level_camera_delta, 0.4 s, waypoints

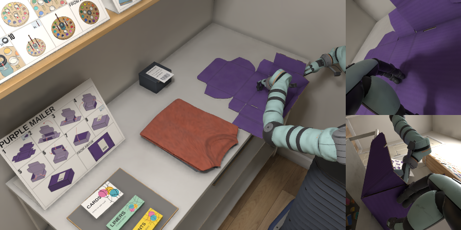R 614 1083 1300, -68 73 8, -63 -53 -58, 27, tips 13 19 104, 17 58 105, 3 60 106. L 430 1126 1211, -1 100 1, 30 1 -95, 71, tips 13 2 104, 18 -81 106, 3 -82 105. Base. Camera 1140, 0 72 69, 100 0 0

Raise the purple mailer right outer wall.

R499501501500500500501t500500500i501504500m500501499 L498500502499500500504t499503500i500501500m502496502 B500500500
